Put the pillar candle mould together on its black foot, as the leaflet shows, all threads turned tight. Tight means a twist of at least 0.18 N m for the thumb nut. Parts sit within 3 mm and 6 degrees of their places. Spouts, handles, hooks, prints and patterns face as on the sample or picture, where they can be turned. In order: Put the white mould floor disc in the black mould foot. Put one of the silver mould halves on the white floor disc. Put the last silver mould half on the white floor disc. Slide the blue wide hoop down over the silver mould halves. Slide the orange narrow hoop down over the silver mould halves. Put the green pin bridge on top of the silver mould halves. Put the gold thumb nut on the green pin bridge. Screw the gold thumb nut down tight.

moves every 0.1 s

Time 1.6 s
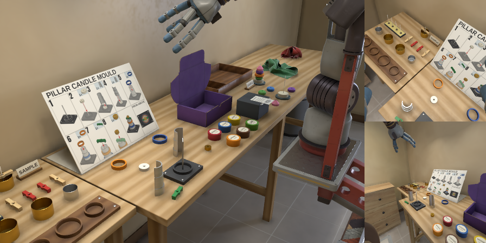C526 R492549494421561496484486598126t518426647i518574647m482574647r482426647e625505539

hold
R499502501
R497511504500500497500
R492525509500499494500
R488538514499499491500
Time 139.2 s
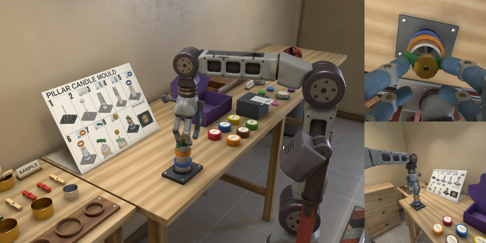C526 R504636509500600500526500596033t519476646i518525647m482524646r482477646e595582484

R501500509500440500500
R499500509500440500500
R497499509500439500500
R495499508500439500500
R494499506500440501500
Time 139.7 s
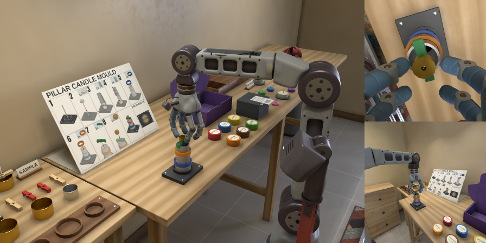C526 R503636513500600500433500574033t519476646i518525647m482524646r482476647e592582485

R493500505500440500500
R492500504501440500500
R491500501501439500500
R491499499500439500500
R491500497500440500500
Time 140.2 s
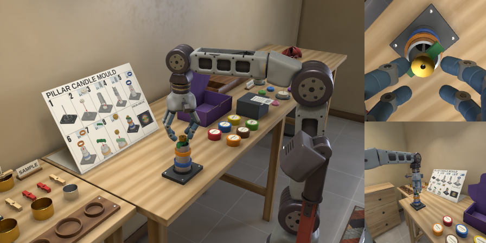C526 R499636514500600500404500473033t519476646i518525647m482524646r482476647e588582486

R492500496500440500500
R493499494500440500500
R494499492500440500500
R497499491500440501500
R499500492500442501500
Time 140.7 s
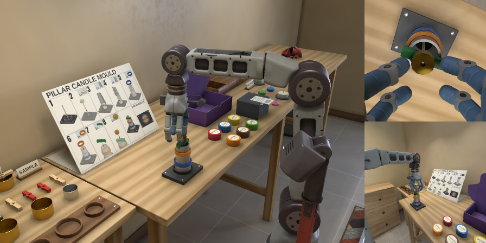C526 R495635510499600500491499400033t519476646i518525647m482524646r482476647e586583487

R499500494500462500500
R499500498500485500500
R500500500500497500500
hold
Rt500506500i500493500
Rt500523495i500483495
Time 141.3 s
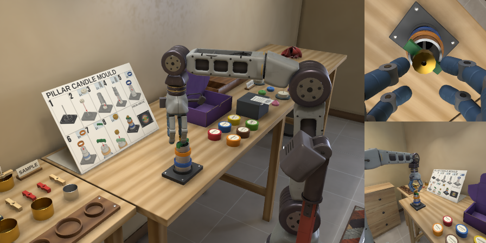C526 R495635509500600499515500401030t519477646i518523647m482524646r482476647e586582486

Rt500527492i500481493
Rt500529487i500481492
Rt500529485
hold
hold
Ri500479492
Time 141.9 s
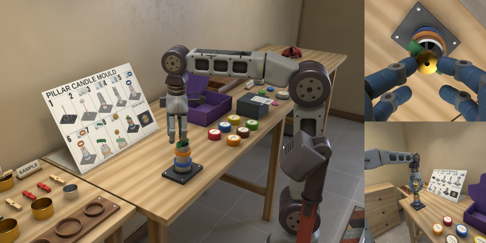C526 R495636510500600500515500401019t519485646i518520646m482524646r482476647e586582487

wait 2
R500502497500502500500
R500504498500505500500
R500506499499511500500
R500507500499519500500
R501506501499529500500
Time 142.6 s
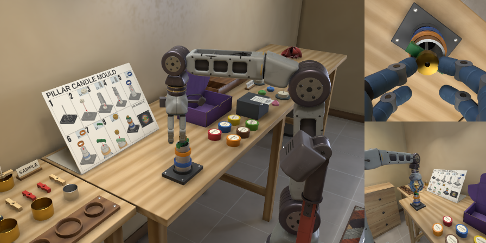C526 R495636511499600500505500400019t518486646i518520646m482524646r482476647e586582487

R502505502499539500500
R503505503499549500500
R504505504499555500500
R505505503499557500500
R505505502500558500500
